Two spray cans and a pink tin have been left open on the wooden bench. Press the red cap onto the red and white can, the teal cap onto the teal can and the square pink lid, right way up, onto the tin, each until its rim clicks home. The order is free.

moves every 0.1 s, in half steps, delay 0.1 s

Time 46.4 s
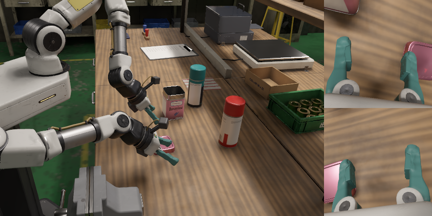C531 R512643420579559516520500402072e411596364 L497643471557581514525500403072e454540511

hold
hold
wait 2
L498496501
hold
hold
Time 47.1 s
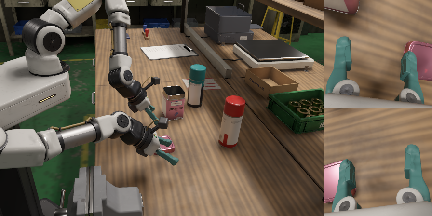C531 R512643420579559516520500402072e411596364 L498643471557581514525500403072e454540511

R498500501 L497500499
R497516503 L499518496
R496536506 L500536494
R494550507 L500548494
R496550506 L500550494
R493538509 L498538490
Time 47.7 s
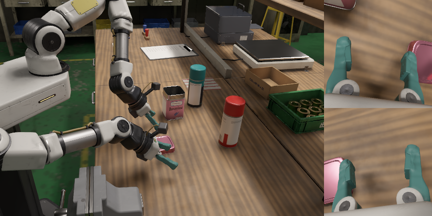C531 R512649421579559516520500402072e411599366 L498650470557581514525500403072e458547511

R492522512 L499522487
R492508512 L501508487
R495500510 L499502487
L499498492
R496494506 L500494494
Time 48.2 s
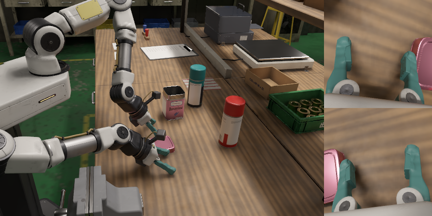C531 R511655423579559516520500402071e410603368 L499656468557581515525500403071e462553510

R496476506 L499476496
R496452506 L499454496
R495426504 L498428494
R496412506e506464483 L499412496
R496404512 L499402503
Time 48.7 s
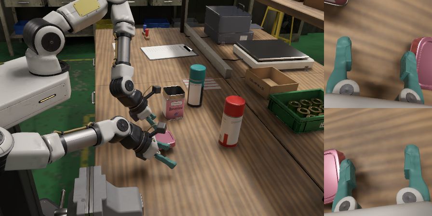C531 R511647424579559515519500402071e411599366 L499648467557581515525500403070e459546509

R499406520 L502406510
R503416542 L506418532e426426499
R508432564 L510434554e422438503
R513456583 L516458573
R515474593 L518476583
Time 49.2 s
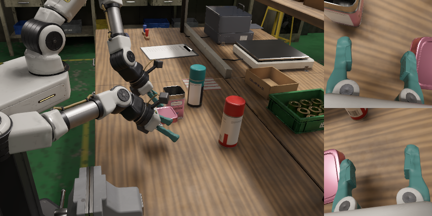C531 R512627430579559515519500402071e415589367 L500627474557581515525500403071e441525509

R515488597 L519488587
R515492599 L520492589
R513494600 L518496590
R513494600 L518496590
R513494600 L518496590
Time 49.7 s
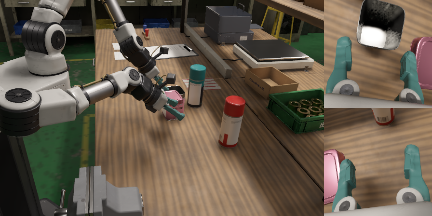C531 R518624453579559515519500402071e423587387 L505624496556581515525500403070e431522512

R514494596 L516494586
R509494584 L514494574
R505494567 L511496556501500497500
R500494539 L505496530
hold
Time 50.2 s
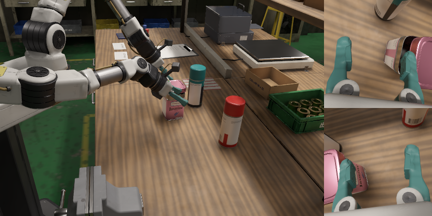C531 R522624473579559515519499402071e424584411 L509624517557581515525500403071e428522514

hold
R495496504
hold
hold
hold
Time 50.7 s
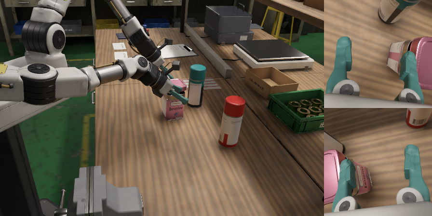C531 R522624475579559515519500402071e423584414 L510624519557581515525500403071e428523514

hold
R493504503 L500504494500502500500
R490512502500502500500 L500512494500504500500
R491516504 L500516494
R493516505 L498516494
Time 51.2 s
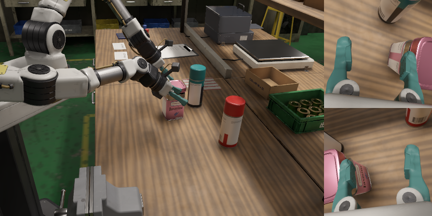C531 R522626475580559514518499402071e423585414 L510626519557581515524501403071e429524516

R493514505 L498514494
R493512505 L498514494
R493512505 L498514494
R495512504 L498514494
R496506501 L497506499
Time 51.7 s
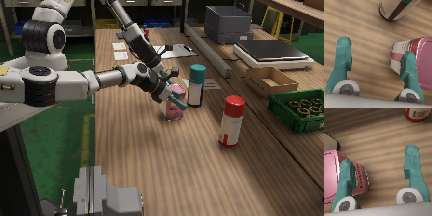C531 R521630475580559514518499402071e423587415 L510630519557581515524501403071e429528520

R496498495 L495500504
R498496490 L495496509
R500490485 L494490513
R499470486 L494476511
R493450483 L496462506500500500468
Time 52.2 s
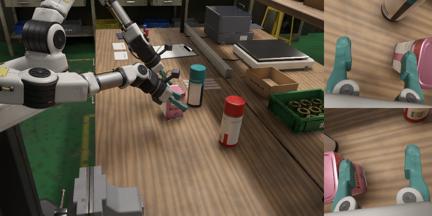C531 R522629473579559515518500402072e423587413 L509630521557581514524500403072e429529521

R481434467e510484438 L498444494
R465424443e507484403 L503436480500502500500
R456420427 L512458448
R454424426 L519490422
R461442440 L521510412
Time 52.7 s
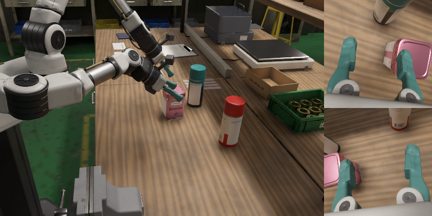C531 R515612461580559515518500402072e425582394 L511619514557581514523501403045e428518507

R473458459 L521514417
R483478479 L516510431
R492490490 L511504451499502498500
L503500475
hold
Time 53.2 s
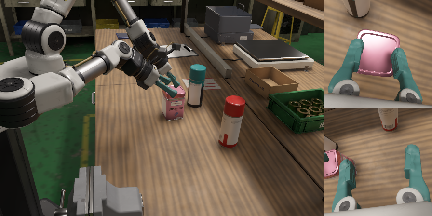C531 R510605453579559515518500402072e423579382 L516622497558581513522500403040e436521507

L497498499
hold
hold
L497510499
L497522499
L497526499
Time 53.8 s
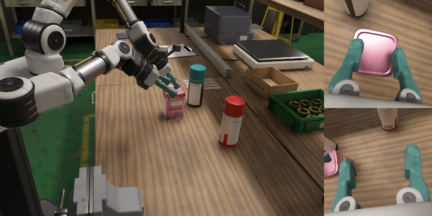C531 R510605453579559515518500402072e423579382 L516623497558581513522500403040e437522507

L497520499
L497516499
L497516499
L497524499499500503500
L498528501
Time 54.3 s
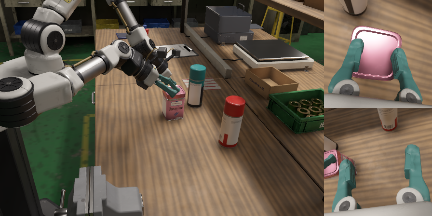C531 R510605453580559515518500402072e423579382 L516627497559580514522500402040e439526511

L498530501
hold
hold
L503502501500500500500
hold
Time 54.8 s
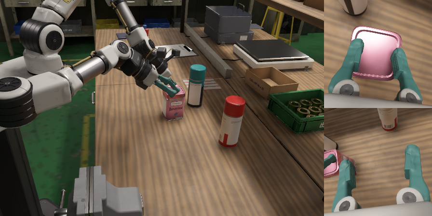C531 R510605453580559515518500402072e423579382 L516627497559580514522500402040e440527512

hold
R497498499
L500504500
hold
L500500500
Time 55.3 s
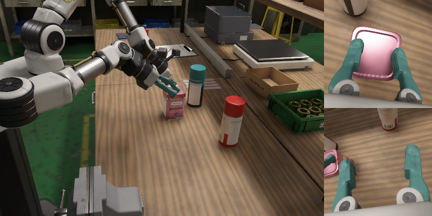C531 R510605453579559515518500402072e423579382 L516627497559580514522500402040e439526512

L500498500
hold
L497498499499500503500
L496498500500500504500
L496486500
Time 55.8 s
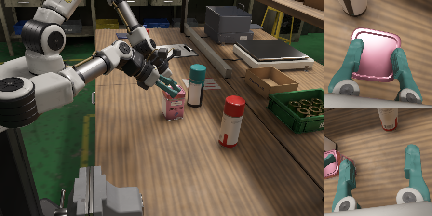C531 R511605453579559515518500402072e423579382 L517627497558580513522500402040e439526511

L496470500
L483448496
L469434493500500500532
L451432489
L437442486
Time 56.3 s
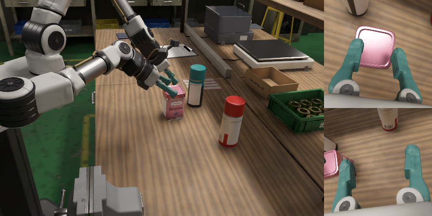C531 R511605453579559515518500402072e423579382 L513616496557581513522500402040e433517502

L439458487
L453472490
L474486495
R498498501 L489494498
hold
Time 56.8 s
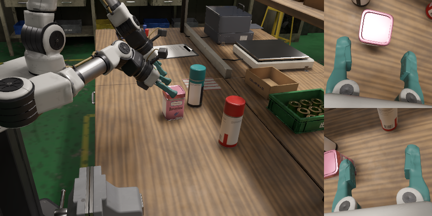C531 R511605453579559515518500402072e423579382 L502608493557581513522500402072e420507484

hold
hold
hold
hold
hold
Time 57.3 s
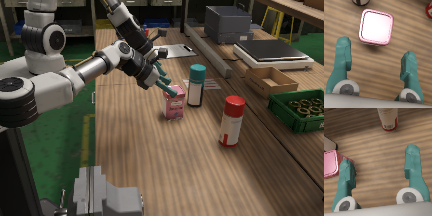C531 R511605453579559515518500402072e423579382 L502608493557581513522500402072e420507483

hold
hold
L496498500
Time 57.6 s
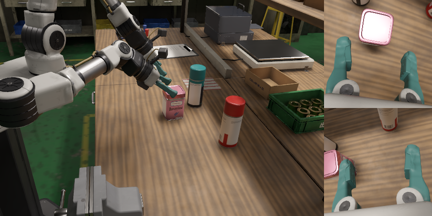C531 R511605453579559515518500402072e423579382 L502608493557581513522500402072e420507483

done
